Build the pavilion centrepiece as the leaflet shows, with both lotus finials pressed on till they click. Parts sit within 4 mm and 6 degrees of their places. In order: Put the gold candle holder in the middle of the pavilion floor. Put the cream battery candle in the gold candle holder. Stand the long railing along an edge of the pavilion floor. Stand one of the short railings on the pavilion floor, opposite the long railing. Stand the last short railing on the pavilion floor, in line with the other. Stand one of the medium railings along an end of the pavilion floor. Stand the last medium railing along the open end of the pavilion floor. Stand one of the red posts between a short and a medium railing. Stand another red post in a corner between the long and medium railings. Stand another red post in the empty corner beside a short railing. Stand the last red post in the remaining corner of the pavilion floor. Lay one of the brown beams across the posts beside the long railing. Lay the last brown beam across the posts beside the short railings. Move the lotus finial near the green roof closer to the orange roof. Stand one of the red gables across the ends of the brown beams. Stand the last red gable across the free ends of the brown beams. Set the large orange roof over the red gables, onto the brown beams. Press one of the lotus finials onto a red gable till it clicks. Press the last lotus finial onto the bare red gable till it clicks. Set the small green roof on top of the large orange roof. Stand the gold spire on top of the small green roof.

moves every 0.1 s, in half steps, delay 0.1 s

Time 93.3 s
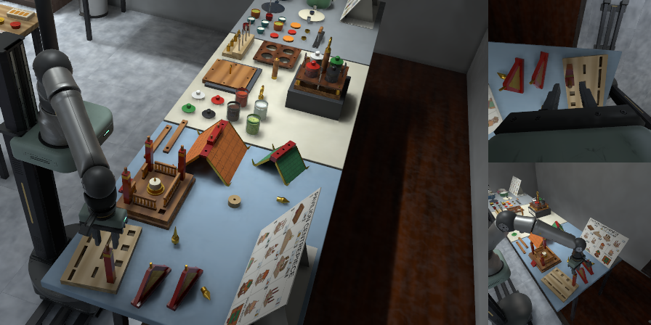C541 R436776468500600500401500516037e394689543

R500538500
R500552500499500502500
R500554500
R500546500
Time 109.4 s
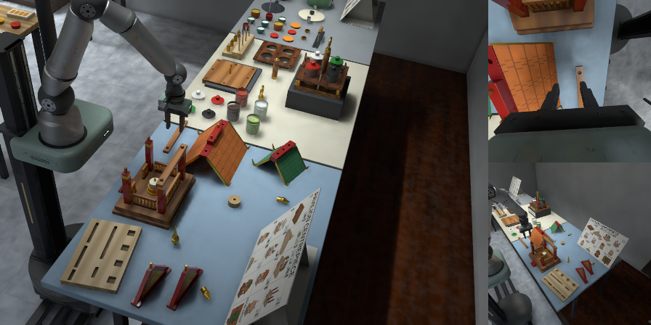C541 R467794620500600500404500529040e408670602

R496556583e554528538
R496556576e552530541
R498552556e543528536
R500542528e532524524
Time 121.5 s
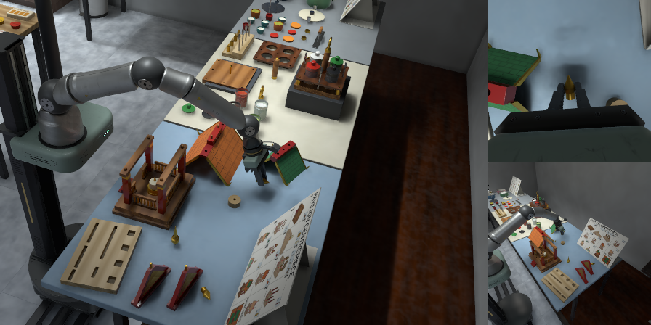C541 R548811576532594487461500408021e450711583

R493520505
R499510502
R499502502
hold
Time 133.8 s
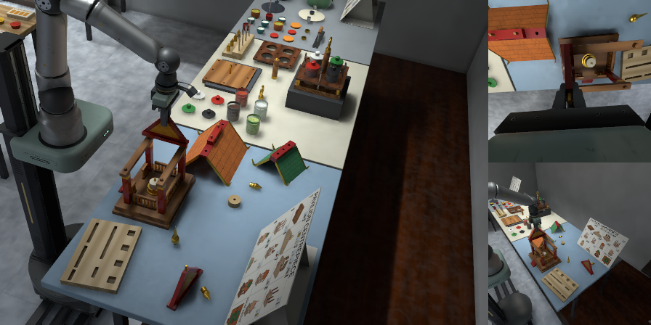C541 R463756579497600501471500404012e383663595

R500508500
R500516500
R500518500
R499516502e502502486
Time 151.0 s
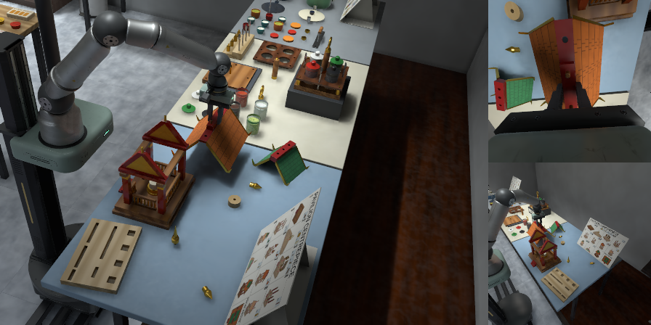C541 R503773611500600500405500533024e423680587

R491396489e461476509
R491396489e464478509
R491398489e469482508
R489398488e474484509
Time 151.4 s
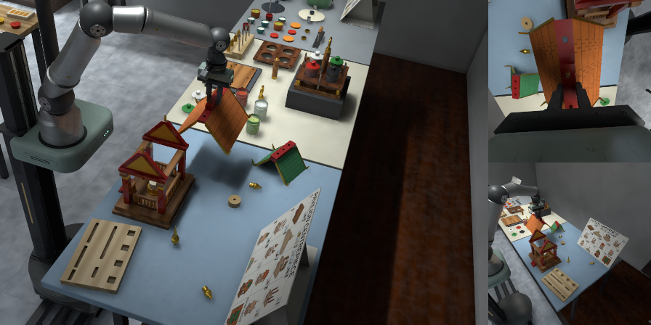C541 R501750609500600500405500532024e414674589

R490398487e478488508
R490398487e484492507
R486404483e483492504
R466432463e463484503
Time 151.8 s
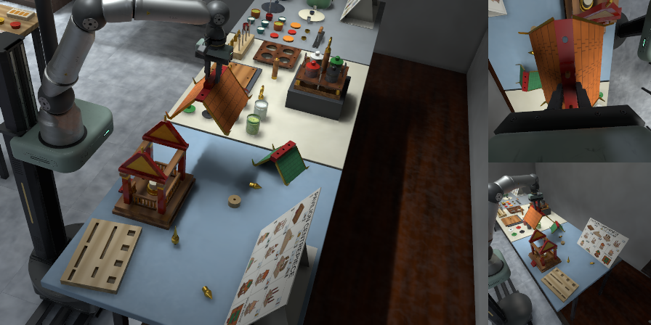C541 R498727606500600500405500533024e409671591

R445464438e439476504
R434492426e428474507
R434510426500498500500
R436526427
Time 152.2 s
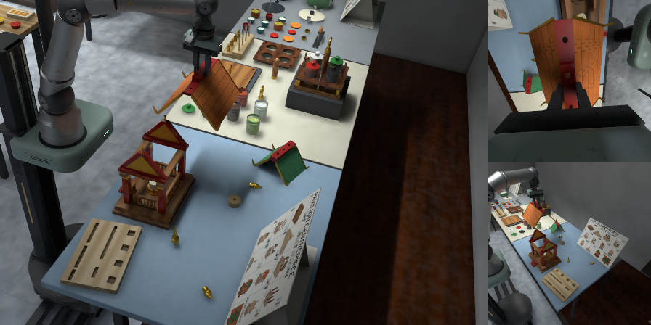C541 R488718594500600500405500532024e398667592

R434536426
R436540427
R437540429499498502500
R437540429
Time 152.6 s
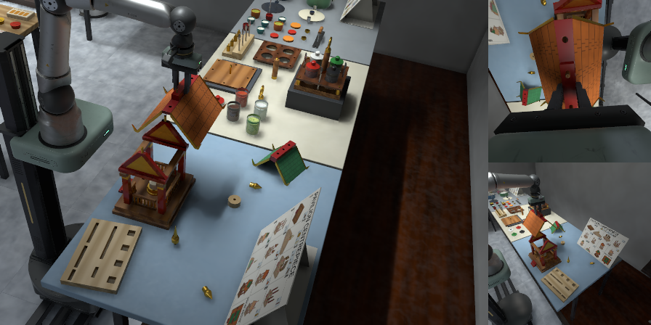C541 R474726578500600500405500531024e385663597

R439540430500498500500
R444540437
R450542445
R469538466
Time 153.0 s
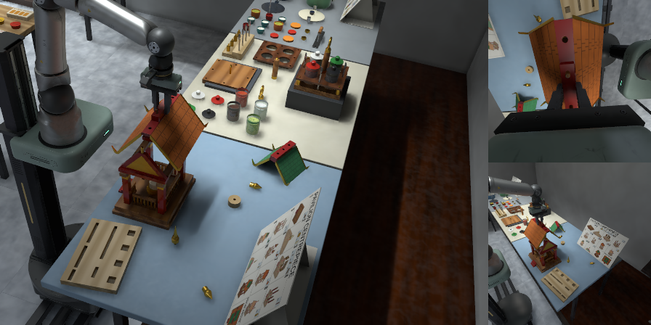C541 R461735563500600500405500530024e379662600

R488532487
R498520499
hold
hold
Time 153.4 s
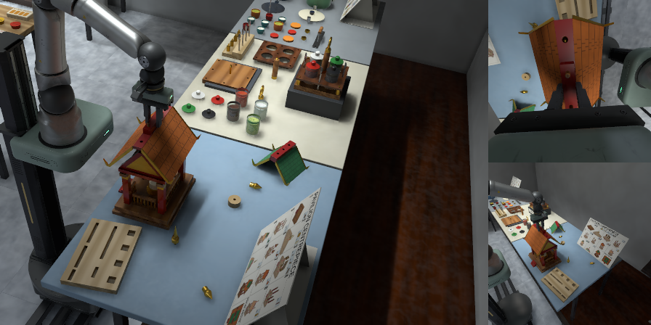C541 R457742558500600500405500530024e379662600

hold
R502506501
R502514501
R500520500499500502500
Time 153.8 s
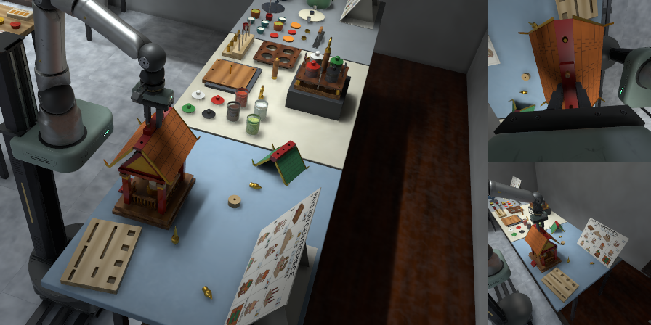C541 R457743558500600500405500530024e379662600

R500522500
R500526500
R500526500
R500516500
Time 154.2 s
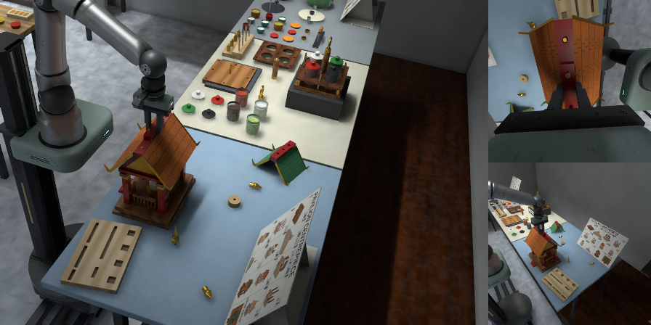C541 R457749558499600500405500530024e380662598

hold
hold
hold
R500500500500500500514
hold
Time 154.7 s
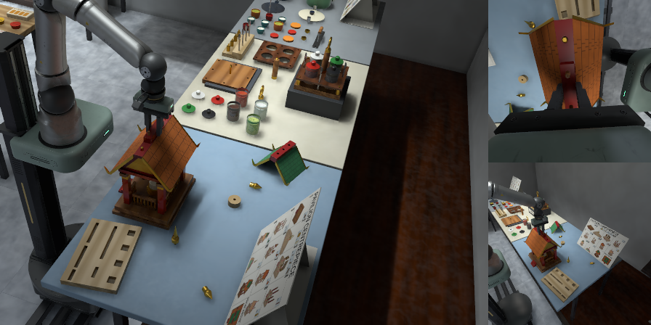C541 R457750558500600500405500530024e381662598

hold
hold
R500490500
R500474500
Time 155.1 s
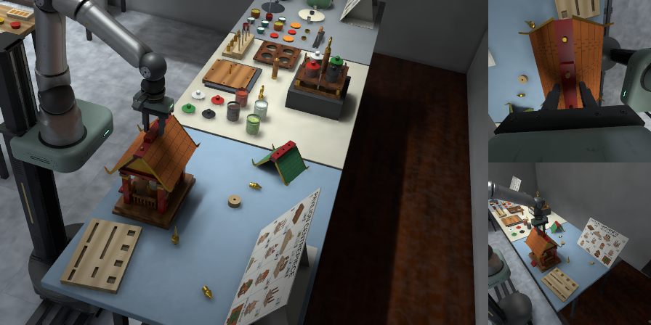C541 R457750558499600500405500530038e381662598

R500456500
R500442500
R500444500
R500458500
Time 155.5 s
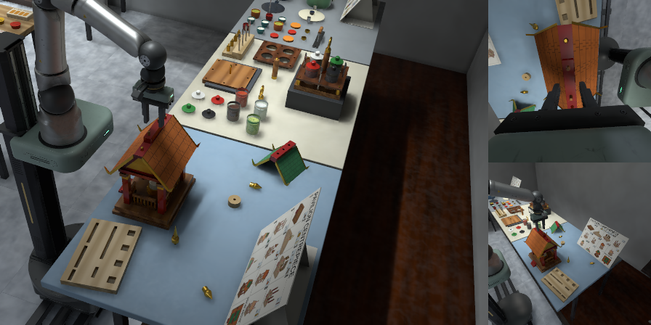C541 R457740558500600500405500530038e379662600

R500476500
hold
hold
hold
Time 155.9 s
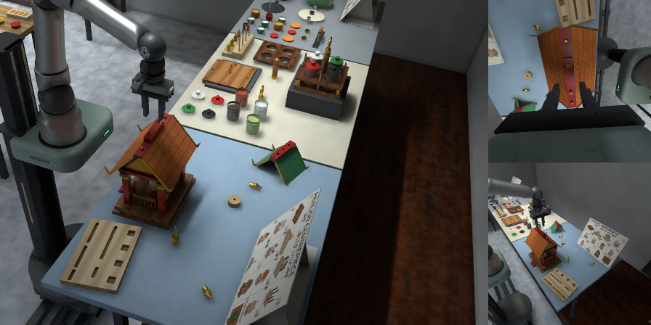C541 R457735558500600500405500530038e378662601

hold
B500501500
B500507500
R500500500 B500517500
B499530500
B499541500
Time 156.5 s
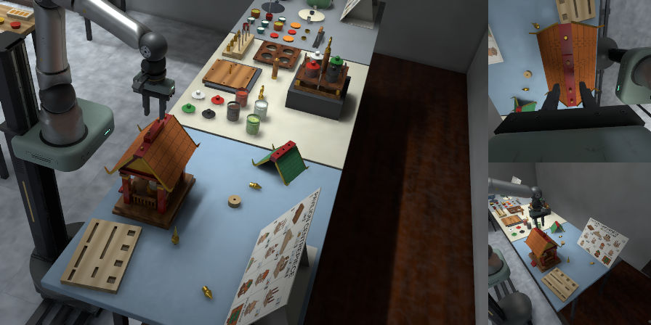C541 R458735561500600500405500530038e380662604

B500550500
B500557500
B499562500
B499563500
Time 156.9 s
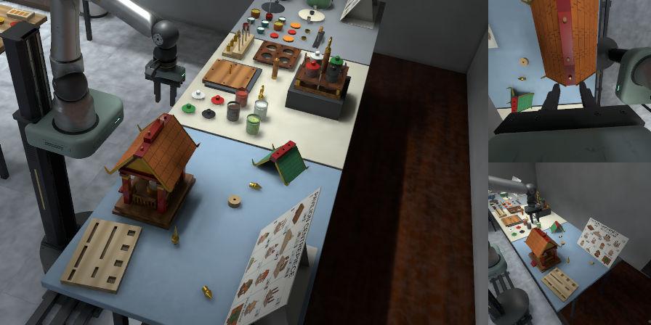C541 R464735581500600500405500530038e386662624

B500563500
B499560500
B499555500
B500548500
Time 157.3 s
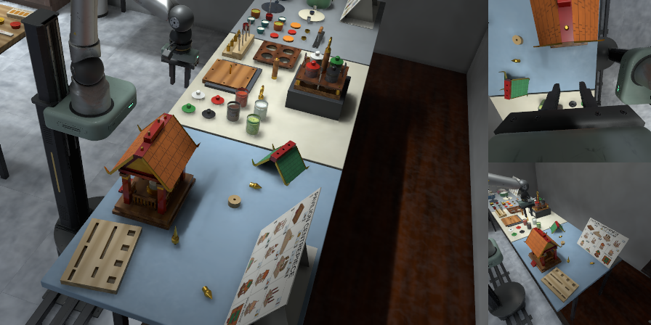C541 R473735608499600500405500530038e395662650

B500539500
B499528500
B499515500
hold
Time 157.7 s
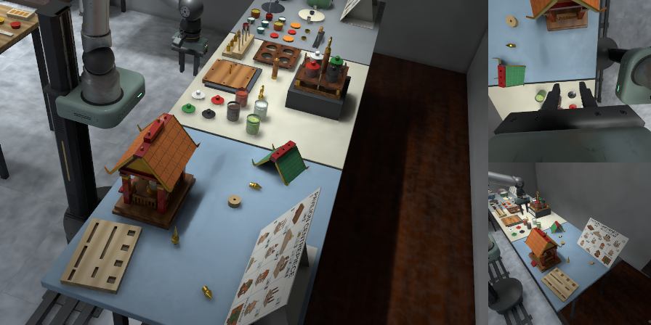C541 R478735625499600499405500530038e400662667

hold
hold
hold
hold
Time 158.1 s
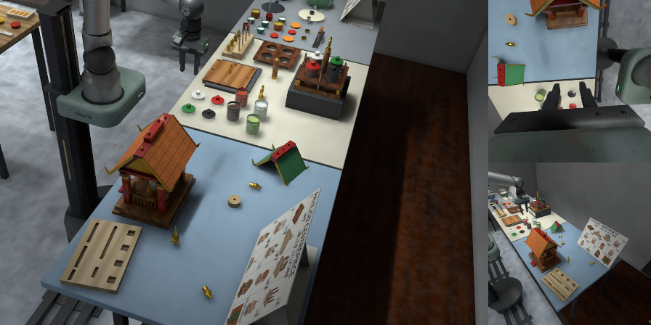C541 R479735625500600500405500530038e400662668

hold
R513516490500492500503
R529532478500482500500
R544548467500474500500
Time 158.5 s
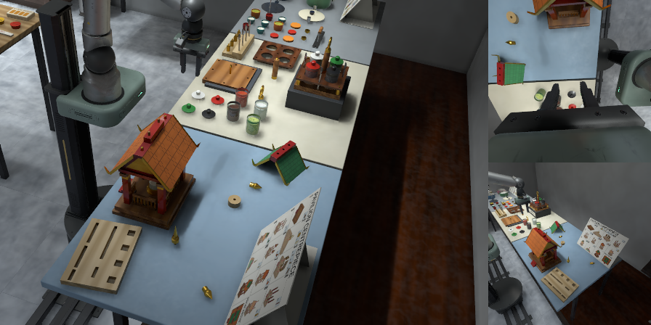C541 R481738624500600500403500526041e401662667

R551558462500468500500
R555562457500464500500
R555562457500464500500
R556562458500466497500
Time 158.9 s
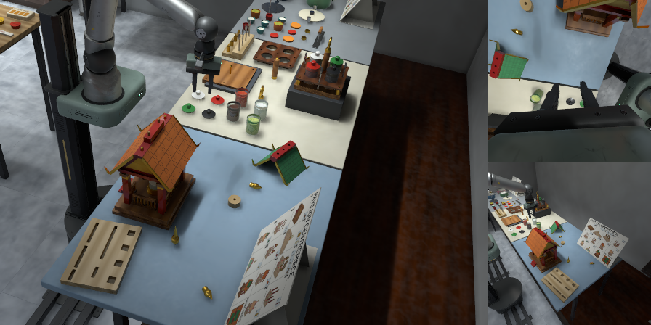C541 R492750616499600500400499501041e412666653

R556562458500466497500
R557564457500464500500
R556562458500464500500
R556562458498466499500
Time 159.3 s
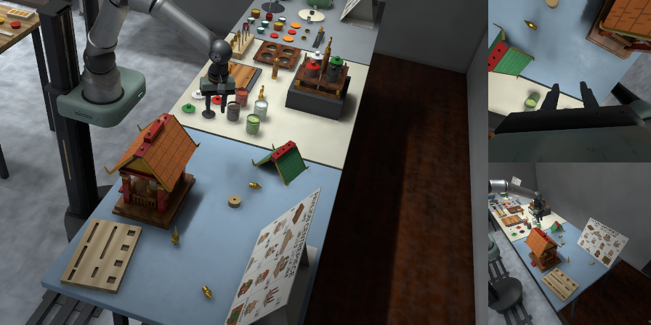C541 R504764607499600500403499474041e424674639

R555562457498466499500e548556441
R556564458498464499500
R556564456500464497500
R556562458501464498500
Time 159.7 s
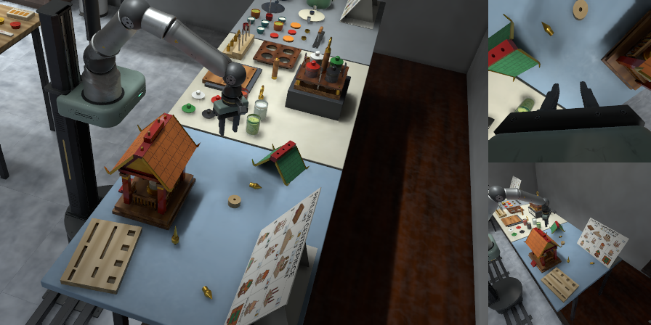C541 R517778597500600500414500450041e435686626

R556562458500466500500
R557562457498466499500
R556562458498464499500
R555562457498464499500
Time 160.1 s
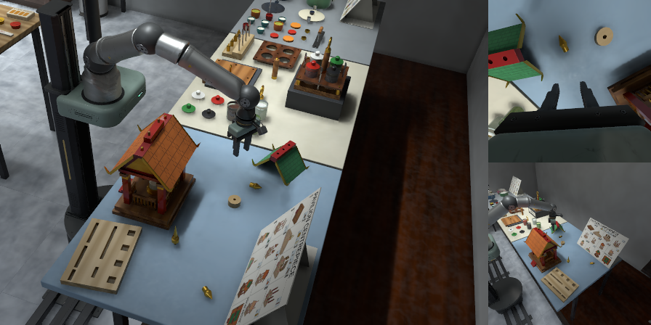C541 R529792588500600500430500428041e447703618

R556562458498466499500
R554562461500468500500
R547560466500472500500
R529550478498482499500
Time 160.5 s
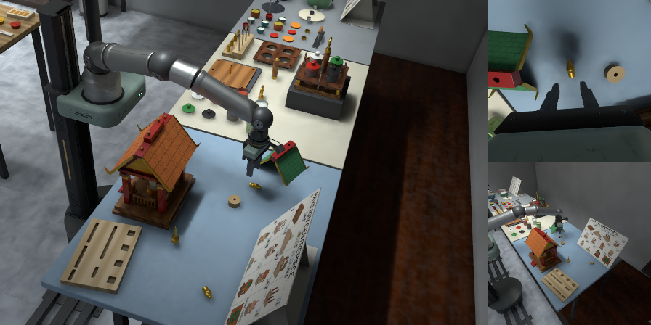C541 R541806579499600501450500413041e459724614

R513536490498492499500
R503518497
R503508500
hold
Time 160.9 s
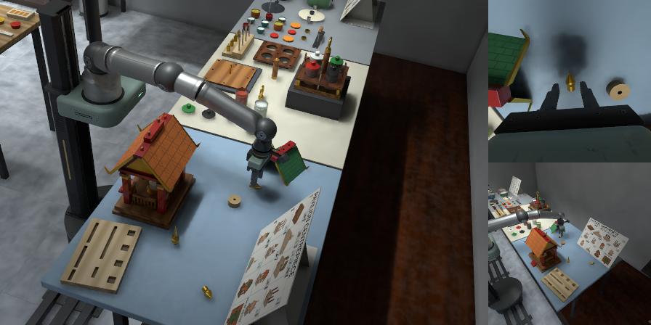C541 R544813577499600500456500410041e464735614

hold
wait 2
R498498499
R497498497
hold
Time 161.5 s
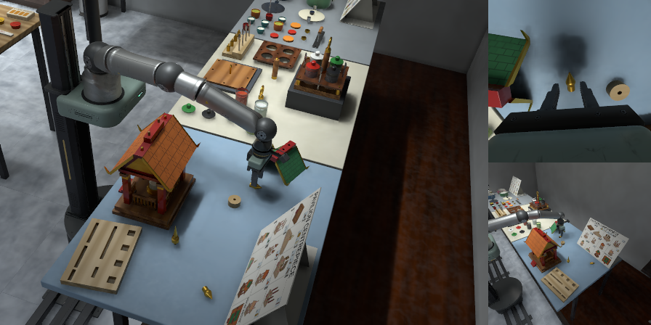C541 R544812577500600500456500410041e464735614

hold
hold
R500518500501498498500
R501534498
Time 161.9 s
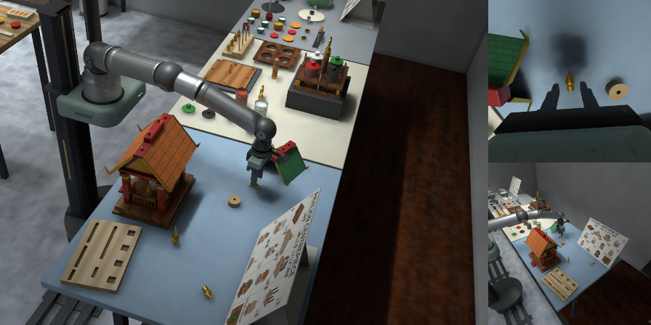C541 R544812577500600500456500410041e463735614

R501538498500498500500
R502530501
R499518502
R500508500
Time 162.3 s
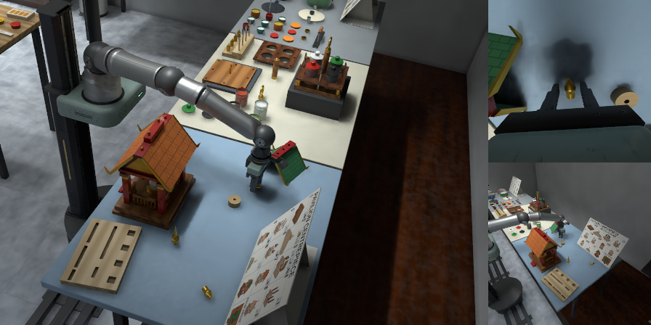C541 R544820577500600500457500410041e464739614

hold
R500502500
R500500500500500500460
R500500500
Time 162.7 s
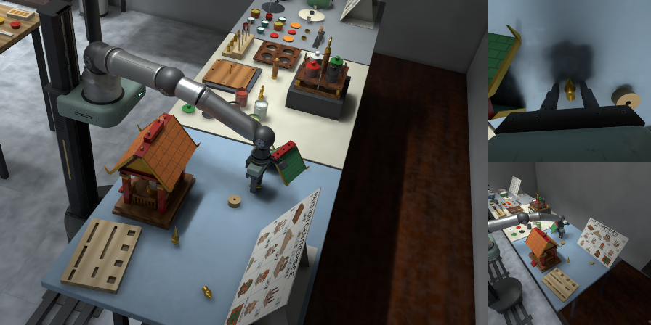C541 R544820577500600500457500410040e464739614

hold
hold
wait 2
R498476499
R496448499500500497500
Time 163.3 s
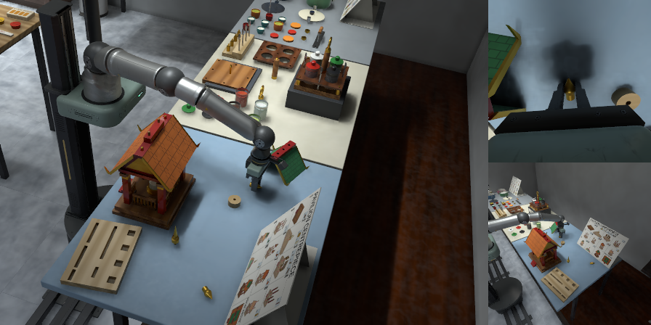C541 R544821577500600500457500410021e464739614

R480428499496498489500e452412480
R463420500491498482500e421378475
R452410498489498475500
R446408502489498473500
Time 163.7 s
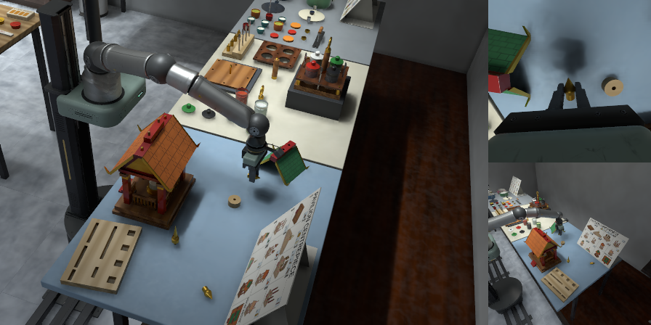C541 R539806576508600497458500409021e454721611

R442408501489496473500
R442406501489496473500
R445408500489498473500
R443406502488498474500
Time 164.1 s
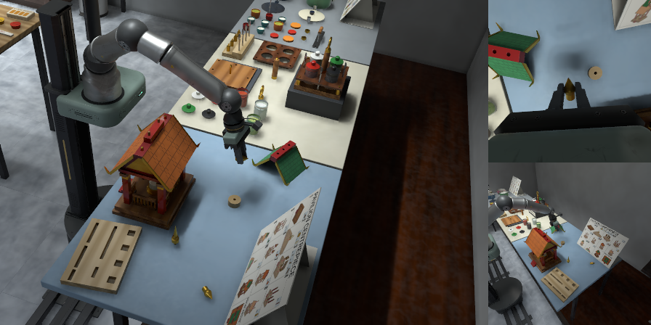C541 R527786576529595488460501408021e432695613

R443406502488496474500
R443406499488496471500
R442408498489496470500
R439412501489496470500
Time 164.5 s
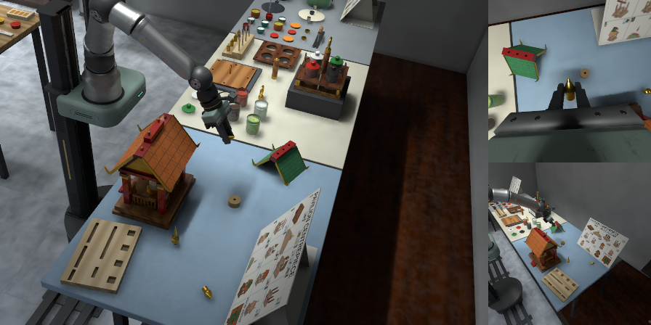C541 R515765576549585480462500408021e411678623

R442428501488496471500
R445446500488496471500
R445458500490496471500
R438466500490496468500
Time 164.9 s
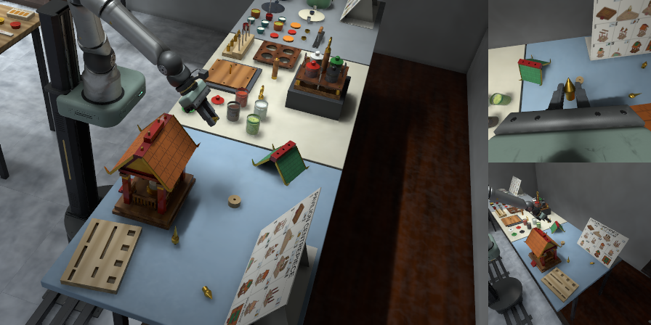C541 R502749577567570474464500407021e390671631

R435472500490496465500
R432474500489496464500
R429476500487496463500
R428478502487496463500
